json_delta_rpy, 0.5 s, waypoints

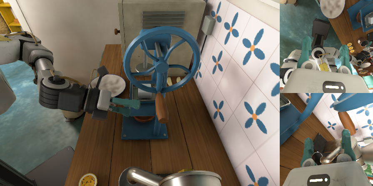R 376 -456 276, 70 -61 -36, -1 -51 86, 72. L 444 -30 495, 0 0 -100, 0 -100 0, 72. Camera 199 -675 605, 50 52 -69, 72 -70 0

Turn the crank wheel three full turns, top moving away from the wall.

{"right": {"position": {"x": 5.1, "y": -52.9, "z": 36.7}, "rotation": {"roll": -15.7, "pitch": 8.6, "yaw": 9.3}}, "left": {"position": {"x": 0.1, "y": -0.3, "z": -0.3}}}
